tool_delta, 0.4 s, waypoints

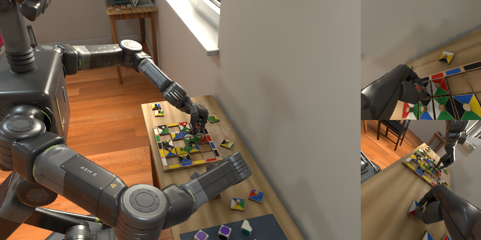R 99 753 652, 0 100 0, -23 0 97, 2, tips 15 34 125, 16 58 127, 6 44 74, -10 40 66, -22 39 60. L 68 746 970, 0 100 0, -85 0 -53, 2, tips 15 -34 125, 16 -59 126, 7 -45 64, -10 -42 58, -22 -41 53. Base. Camera 781, -1 58 81, 100 1 0

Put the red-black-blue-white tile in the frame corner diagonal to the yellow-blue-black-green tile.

R499501488500500500498t501510497i502489496m501500497r500500497l501500497 L500499489500500500508t500506500i499493500m500500502r500501502l501500501 B500500500
